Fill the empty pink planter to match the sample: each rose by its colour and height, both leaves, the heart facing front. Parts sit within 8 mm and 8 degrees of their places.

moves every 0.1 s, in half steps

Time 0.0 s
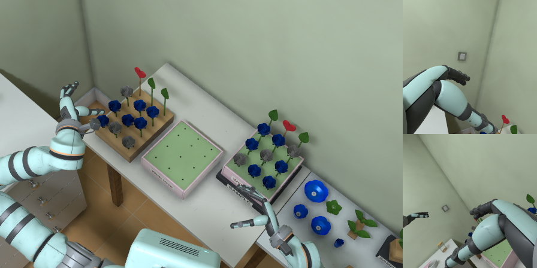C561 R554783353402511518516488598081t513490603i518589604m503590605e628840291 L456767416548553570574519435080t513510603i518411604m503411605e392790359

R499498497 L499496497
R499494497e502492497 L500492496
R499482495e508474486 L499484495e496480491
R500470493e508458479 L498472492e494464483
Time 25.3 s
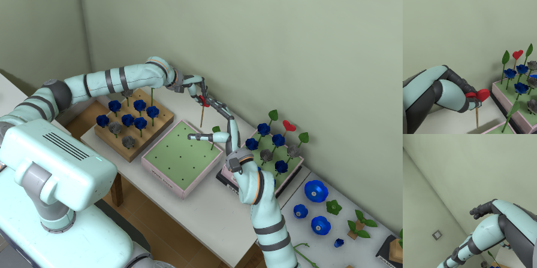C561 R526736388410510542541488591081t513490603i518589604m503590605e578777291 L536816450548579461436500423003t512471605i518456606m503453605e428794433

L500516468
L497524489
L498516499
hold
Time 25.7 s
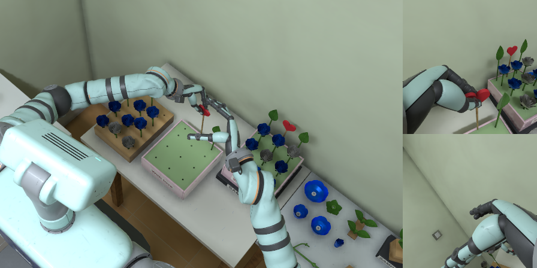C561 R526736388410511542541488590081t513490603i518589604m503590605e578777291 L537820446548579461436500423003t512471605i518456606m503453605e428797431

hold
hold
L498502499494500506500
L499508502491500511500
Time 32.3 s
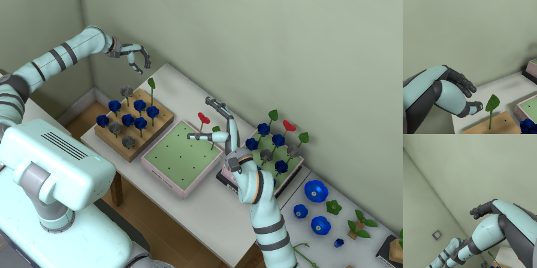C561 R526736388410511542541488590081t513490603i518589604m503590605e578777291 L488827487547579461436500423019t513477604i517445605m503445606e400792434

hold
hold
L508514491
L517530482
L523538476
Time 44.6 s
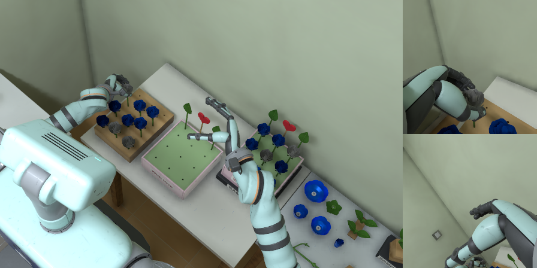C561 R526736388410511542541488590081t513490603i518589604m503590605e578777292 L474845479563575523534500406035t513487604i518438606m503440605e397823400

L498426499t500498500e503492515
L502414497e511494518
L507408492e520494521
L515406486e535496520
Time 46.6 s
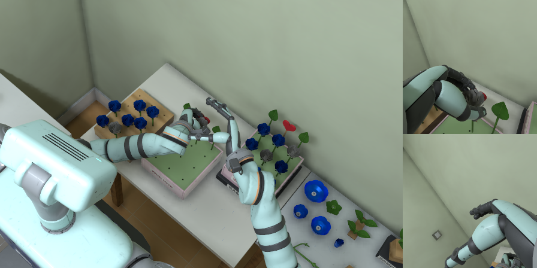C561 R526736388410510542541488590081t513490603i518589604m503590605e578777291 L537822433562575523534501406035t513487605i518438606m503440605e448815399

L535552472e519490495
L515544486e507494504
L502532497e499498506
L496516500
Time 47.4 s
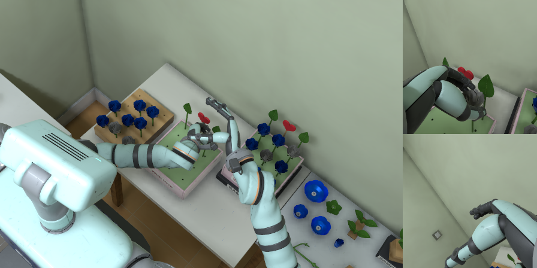C561 R526736388410510542541488590081t513490603i518589604m503590605e578777291 L542833430563575523534500406035t513487605i518438606m503440605e449814398

L500498504500500496500
L500498507502500492500
L500498504501500494500
hold
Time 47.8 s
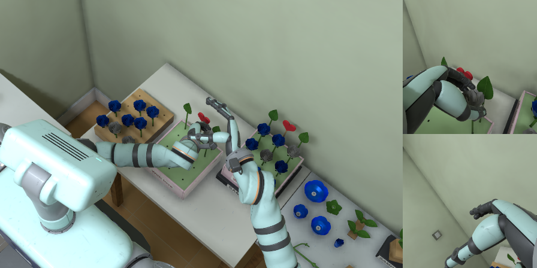C561 R526736388410510542541488590081t513490603i518589604m503590605e578777291 L543834431565572523534500406035t513487605i518438606m503440605e449814399

hold
L499498497
L499500497
L498504499
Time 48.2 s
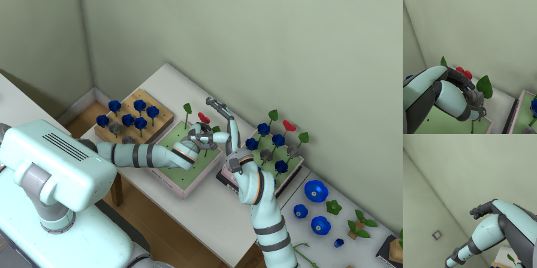C561 R526736388410510542541488590081t513490603i518589604m503590605e578777291 L543834430565572523534500406035t513487605i518438606m503440605e449814399

L497506501
L495506501
L496504500
hold
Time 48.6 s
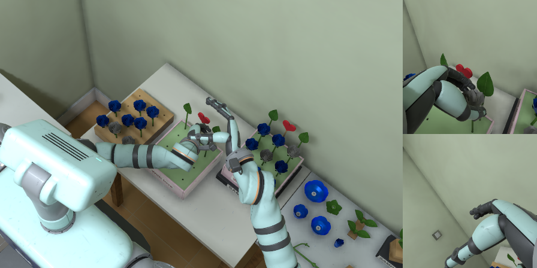C561 R526736388410510542541488590081t513490603i518589604m503590605e578777291 L543836431565572523534500406035t513487605i518438606m503440605e449815399

L497498501
hold
hold
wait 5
L496506500
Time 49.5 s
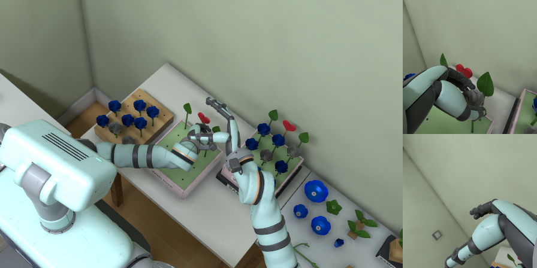C561 R526736388410510542541488590081t513490603i518589604m503590605e578777291 L543836431565572523534500406035t513487605i518438606m503440605e449814399

L496518500501500498500
L497524498
L498526499
L498522499
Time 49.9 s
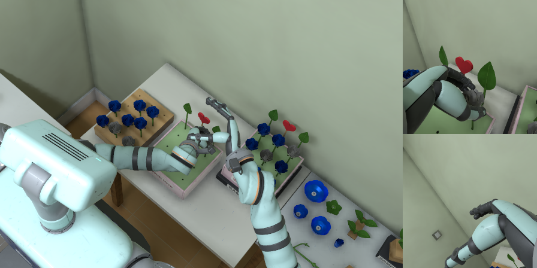C561 R526736388410510542541488590081t513490603i518589604m503590605e578777291 L543841431566571524534500406034t513486605i518438606m503440605e448815399

L498518499e501496505
L497510501
L496504500t500499500i500501500
L496502500i500501500
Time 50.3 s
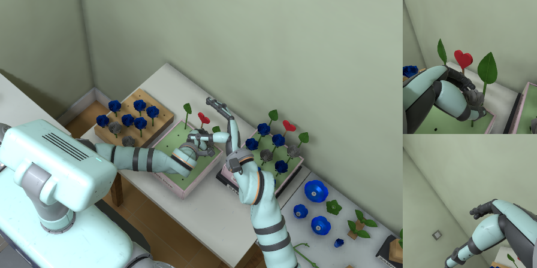C561 R526736388410510542541488590081t513490603i518589604m503590605e578777291 L543845431566571524534500406035t513487605i518438606m503440605e448815399

Lt500501500i500499500m500499500
Lt500502500i500498500m500498500
Lt500503500i500497500m500497500
Lt500503500i500497500m500497500
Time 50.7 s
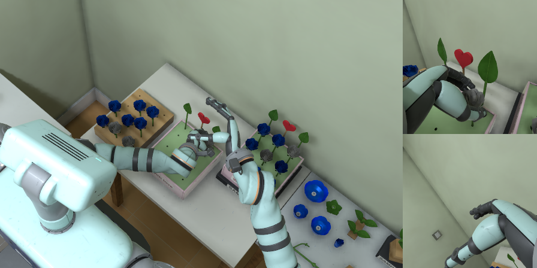C561 R526736388410510542541488590081t513490603i518589604m503590605e578777291 L543845431566571524534500406038t513488605i518436606m503438605e448815399

Lt500505500i500493500m500492500
Li500493500m500492500
Lt500502500
Li500498500
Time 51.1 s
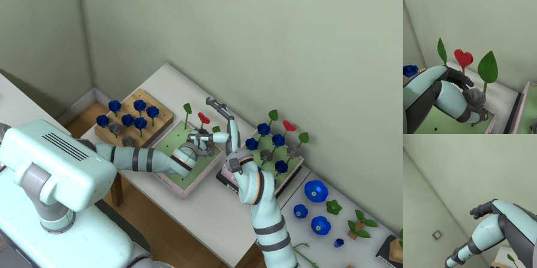C561 R526736388410510542541488590081t513490603i518589604m503590605e578777291 L543845431566571524534500406050t513492605i518429606m503430605e448815399

hold
hold
hold
hold
L485482494t500502500i500499500m500498500
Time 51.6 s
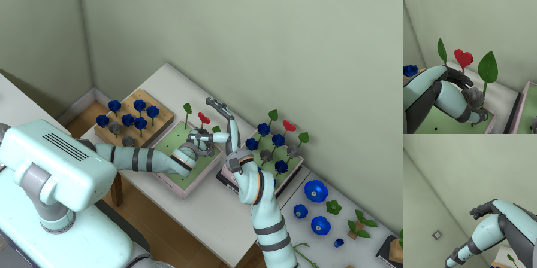C561 R526736388410510542541488590081t513490603i518589604m503590605e578777291 L543845431566571524534500406050t513492605i518429606m503430605e448815399

L471468490
L454462492499498502500
L438460496
L420472507501500503500e434524506
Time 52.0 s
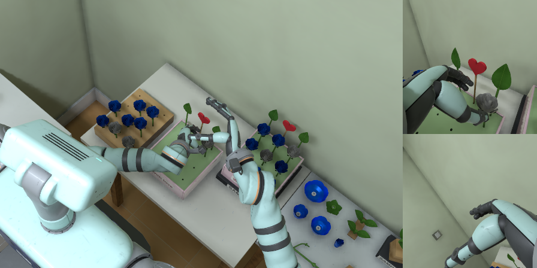C561 R526736388410510542541488590081t513490603i518589604m503590605e578777291 L534838429565572524535499406053t513494605i518428606m503428605e440819397

L404486518e418522515
L399494527
L398498529499500502500e412520493
L400498530500498504500
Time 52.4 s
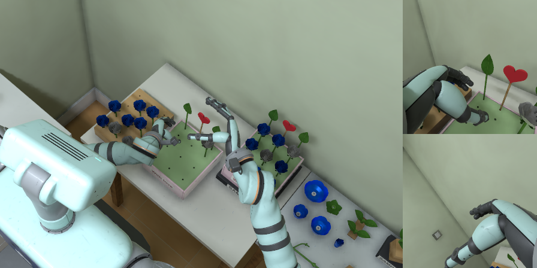C561 R526736388410510542541488591081t513490603i518589604m503590605e578777292 L512836434564573523534499406053t513494605i518428606m503428605e421824399

L400500530500498504500
L400500530e405494508
L401500528501500503500e405486512
L411502527e416482509
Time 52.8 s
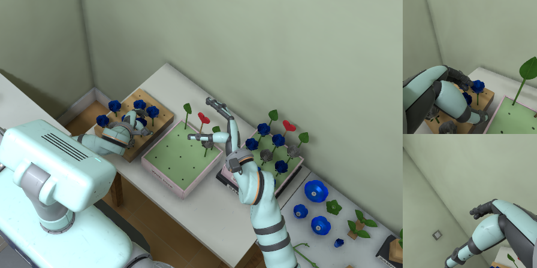C561 R526736388410510542541488590081t513490603i518589604m503590605e578777291 L490836440562575523534500406053t513494605i518428606m503428605e400823399

L428504525499498502500e429480507
L454510520499498502500
L479514513
L492508507
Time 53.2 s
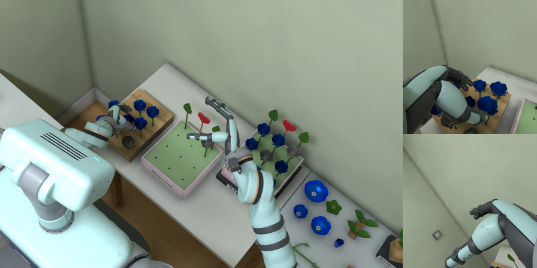C561 R526736388410511542541488590081t513490603i518589604m503590605e578777292 L479839445561576523535500406053t513494605i518428606m503428605e389820401

hold
L498498499
hold
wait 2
L501498498
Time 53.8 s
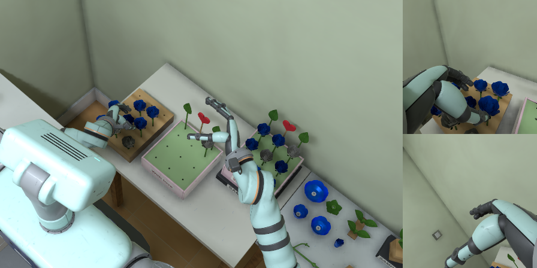C561 R526736388410511542541488590081t513490603i518589604m503590605e578777292 L479839445561576523535500406053t513494605i518428606m503428605e388820401

hold
hold
hold
L510512503
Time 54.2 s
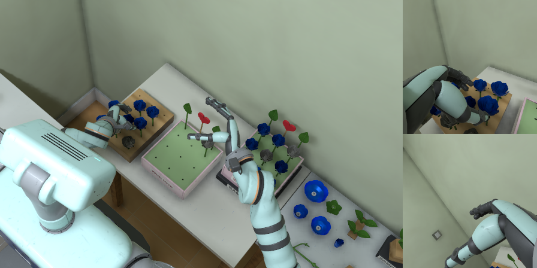C561 R526736388410511542541488590081t513490603i518589604m503590605e578777292 L480840445561576523535500406053t513494605i518428606m503428605e389820401

L520526509
L526532511
L526532511500502500500t500497500m500503500
L521526508t500495500i500503500m500505500e518498513
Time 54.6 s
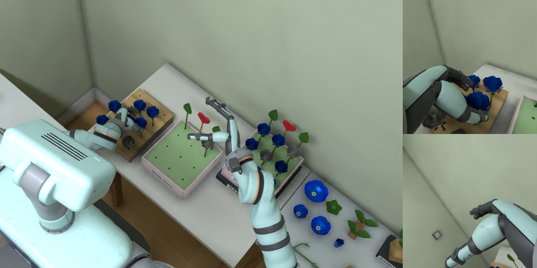C561 R526736388410511542541488590081t513490603i518589604m503590605e578777292 L486847448561576523534500406052t513493605i518428606m503429605e394821402

L514518504m500505500
L506508501t500496500m500505500
L500502500t500496500i500503500m500505500
Lt500496500i500504500m500505500
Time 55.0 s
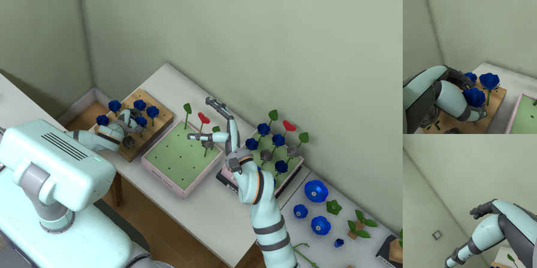C561 R526736388410511542541488590081t513490603i518589604m503590605e578777291 L487850449561576523534500406042t513488605i518432606m503436605e395821403

L498496499t500496500i500505500m500505500
Lt500501500i500506500m500505500
Li500507500m500501500
Lt500499499i500502499m500501499
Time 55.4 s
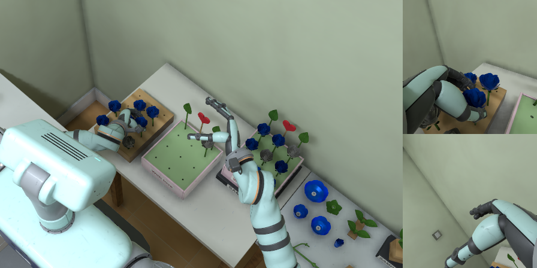C561 R526736388410511542541488590081t513490603i518589604m503590605e578777291 L487849449561576523534500406038t512489605i518438606m503439606e395821403

Lt500493499i499502499m500501499
L498494499t501494499
L498480499t501496500i500501500
L497460498
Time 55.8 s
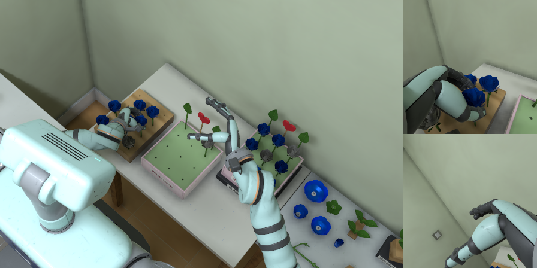C561 R526736388410511542541488590081t513490603i518589604m503590605e578777291 L487847448561576522534500406036t513487604i518437605m503439605e395821403

L497440498t500498500e504500505
L501430498e514500508
L515436497500498500500e531504506
L536448493t500499500
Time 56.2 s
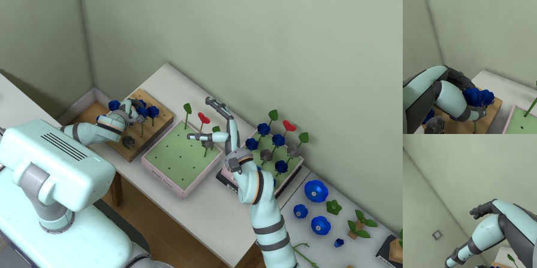C561 R526736388410511542541488590081t513490603i518589604m503590605e578777292 L490833448561576523535500406036t513487604i518437606m503439605e399821404

L566464485
L590480481e594504501
L600486479e598496502
L600488479501500498500e598490499
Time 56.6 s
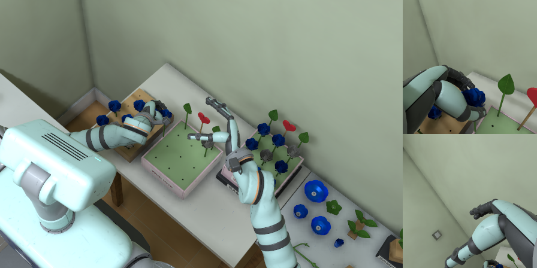C561 R526736388410510542541488590081t513490603i518589604m503590605e578777292 L510829444561576523535500406036t513487604i518437606m503439605e419822404

L595490479i500501500e593484496
L590492481e587480497
L575498483e571478497
L555504488e552482498
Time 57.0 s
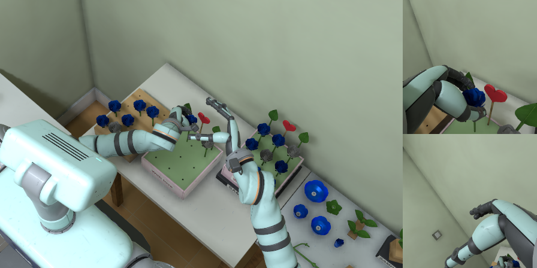C561 R526736388410510542541488590081t513490603i518589604m503590605e578777291 L529829441561576523535500406036t513487604i518437606m503439605e437818403

L529514494e525488501
L507524500e503498502
L497516501e499500502
hold
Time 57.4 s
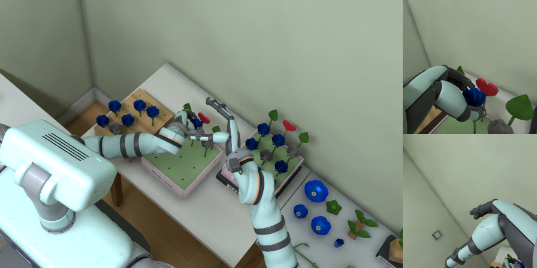C561 R526736388410511542541488590081t513490603i518589604m503590605e578777291 L532833440561575523535500406036t513487604i518437606m503439605e440817403

hold
hold
hold
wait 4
L495500501
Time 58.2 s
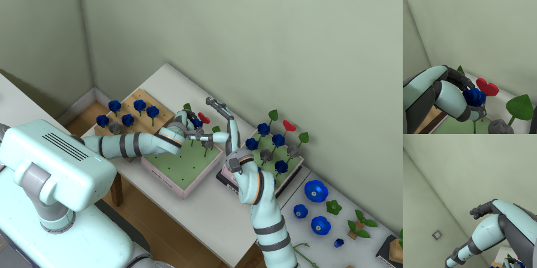C561 R526736388410510542541488590081t513490603i518589604m503590605e578777291 L531833440562575523535500406036t513487604i518437606m503440605e440817403

L495504501
L497506501
L497506501
L497504501
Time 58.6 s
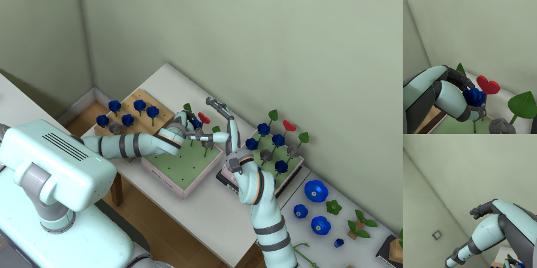C561 R526736388410510542541488590081t513490603i518589604m503590605e578777291 L531835441561575523535500406036t513487604i518437606m503440605e440817403

L497504501
hold
hold
hold
L496508500
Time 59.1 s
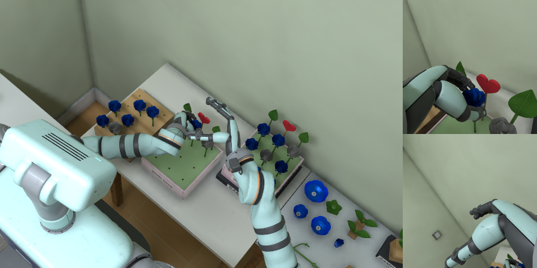C561 R526736388410510542541488590081t513490603i518589604m503590605e578777291 L531836441562575523535500406036t513487604i518437606m503440605e439817403

L497518498
L497524498501500498500
L498526496i500501500
L497524498
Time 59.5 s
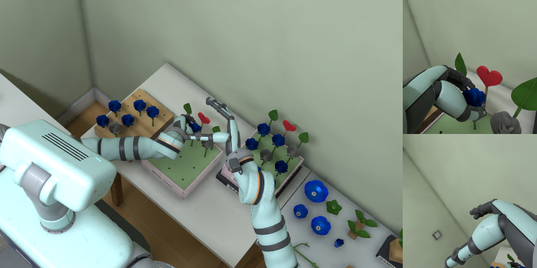C561 R526736388410510542541488590081t513490603i518589604m503590605e578777291 L531841440562575524535501406036t513487604i518437606m503440605e438818402

L496518500e499498506
L497510501t499498500
L498506499t500499500
hold
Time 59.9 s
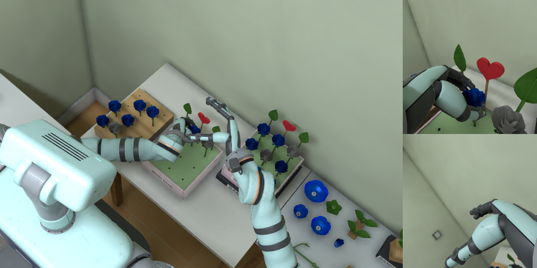C561 R526736388410510542541488590081t513490603i518589604m503590605e578777291 L531845440562575524535500406036t512487604i518438606m503440605e438818403

Lt500501500i500499500m500499500
Lt500502500i500498500m500498500
Lt500503500i500497500m500497500
Lt500503500i500497500m500497500
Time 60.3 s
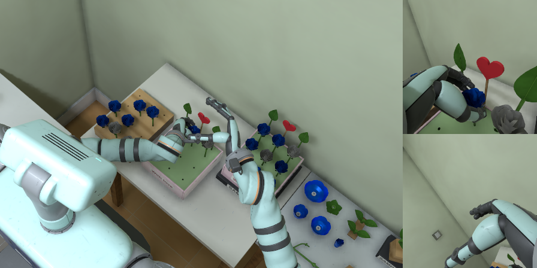C561 R526736388410510542541488590081t513490603i518589604m503590605e578777291 L531845440562575524535500406040t512489604i518435606m503437605e438818403

Lt500506500i500493500m500492500
Lt500503500
hold
hold
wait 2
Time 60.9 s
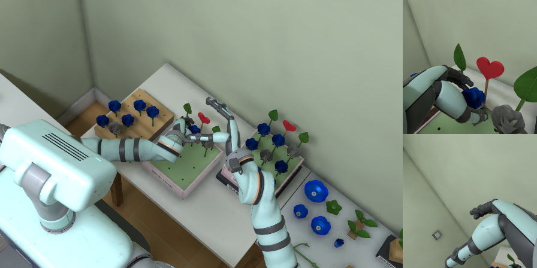C561 R526736388410510542541488590081t513490603i518589604m503590605e578777291 L531845440562575524535500406050t512492604i518429606m503430605e438818403

hold
L484482495t500502500i500498499m500497500
L468466491
L450460494501500498500i500499500
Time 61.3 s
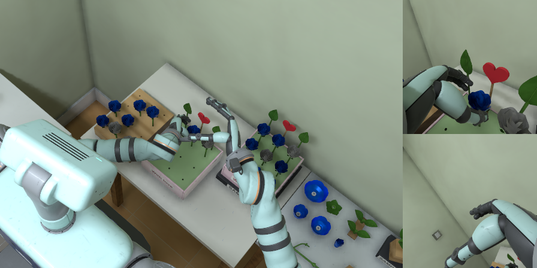C561 R527736388410510542541488591081t513490603i518589604m503590605e578777291 L527840439562575523535500406054t512494604i518427605m503428605e435819402

L433462503e447514504
L417474524e429510514
L402490541e412504520
L398498547e405498524
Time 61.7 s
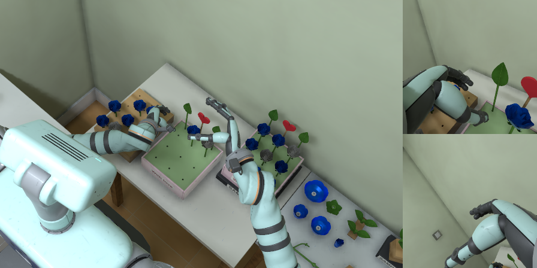C561 R526736388410510542541488590081t513490603i518589604m503590605e578777291 L508836445563574524535500406054t512494604i518427605m503427605e419822404

L402502549e405490524
L410504547e412484520
L423506541498500499500e424480516
L450512531e451484513
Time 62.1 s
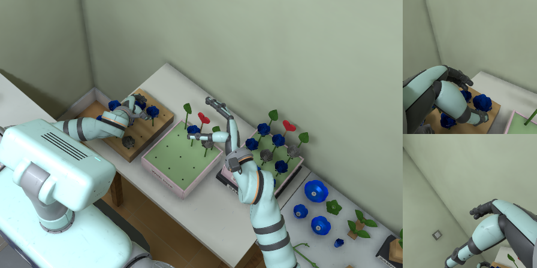C561 R526736388410511542541488590081t513490603i518589604m503590605e578777291 L490838455563574523535499406054t512494604i518427605m503427605e400818409

L476516521e479490509
L493510512
hold
hold
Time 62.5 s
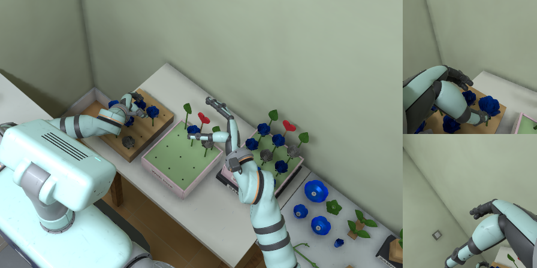C561 R526736388410511542541488590081t513490603i518589604m503590605e578777292 L488840457563574523535499406054t512494604i518427605m503427605e397817410

hold
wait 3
L499498497
hold
L499496497
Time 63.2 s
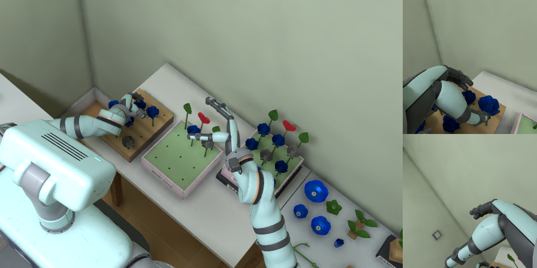C561 R526736388410511542541488590081t513490603i518589604m503590605e578777292 L488840457563574523535499406054t512494604i518427605m503427605e397817410

hold
hold
L511510504
L523524509502500501500
L528530512
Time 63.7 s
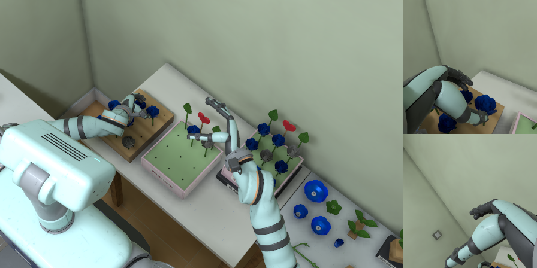C561 R526736388410511542541488590081t513490603i518589604m503590605e578777292 L491843458563574523535500406054t512494604i518427605m503427605e400818410

L528530512t500496500i500503500m500503500
L523526509t500494500i500505500m500505500
L516518505
L506506501t500495500i500505500m500505500
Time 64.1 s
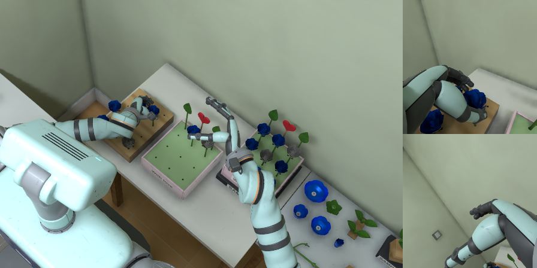C561 R526736388410511542541488590081t513490603i518589604m503590605e578777292 L497849460563574524535500406046t512490604i518432605m503431605e405818411

Lt500501500i500505500m500505500
Li500505500m500505500
Li500505500m500505500
L498498499i500505500m500504500
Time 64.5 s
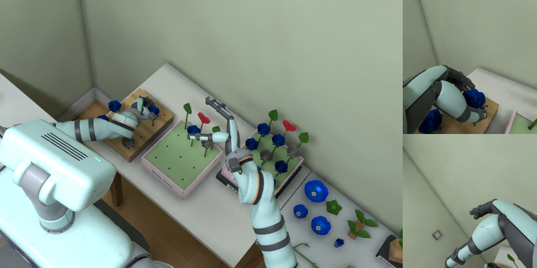C561 R526736388410511542541488590081t513490603i518589604m503590605e578777291 L497849460563574523535500406040t512490604i518437605m503437605e405818411

Li500505500m500504500
Li499500500m500504500
Lm500504500
L498494499m500504500e500496507
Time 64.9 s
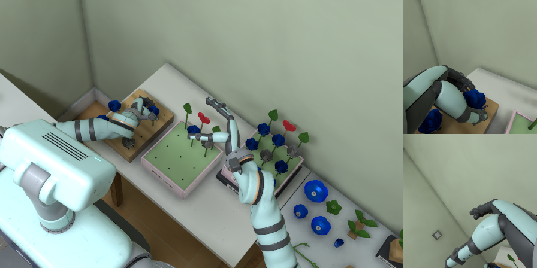C561 R526736388410510542541488590081t513490603i518589604m503590605e578777292 L497849460563574523535500406039t512492604i517438606m503442605e405818411

L499480497t501497500i500502499m500499500e499494509
L499460497t501494500i500504499m501500500
L498440499t501495500i500503500
L499430497m500501500
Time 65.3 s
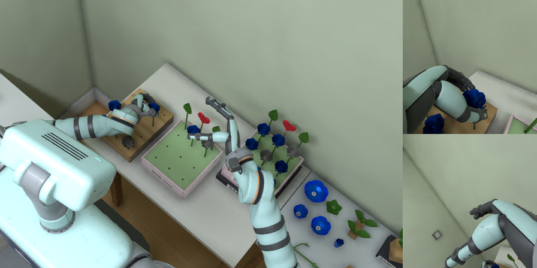C561 R526736388410511542541488590081t513490603i518589604m503590605e578777292 L497842460563574523535500406037t512490604i517439605m504441605e405817412

L511436493t500498500e520496509
L526450487e535498507
L545464478e555502497
L565474468i500502500e571504490
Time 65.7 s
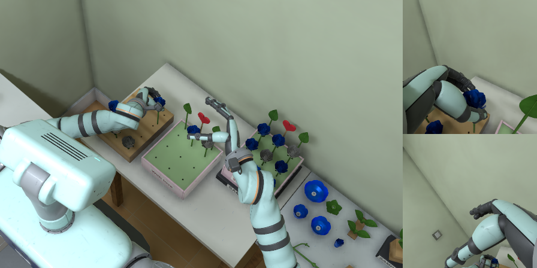C561 R526736388410511542541488590081t513490603i518589604m503590605e578777292 L503831457563574523535500406037t513490604i517440606m503442605e413817412

L569484464e574502488
L564490465500500500500e567498488
L550498474e552496491
L533508482
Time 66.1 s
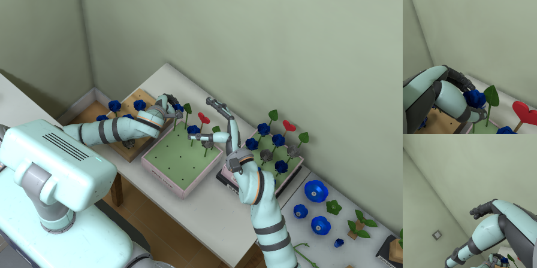C561 R527736388410510542541488590081t513490603i518589604m503590605e578777291 L517829451562575523535500406037t512490604i517440606m503442605e427817410

L515516490
L502520497
L497512501
hold
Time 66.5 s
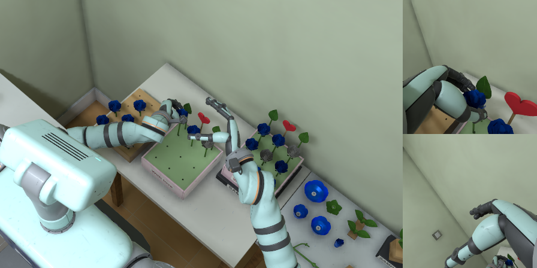C561 R526736388410511542541488590081t513490603i518589604m503590605e578777291 L520833449562575524535500406037t512490604i517440606m503442605e428818409

L496498500
hold
hold
hold
L502498501
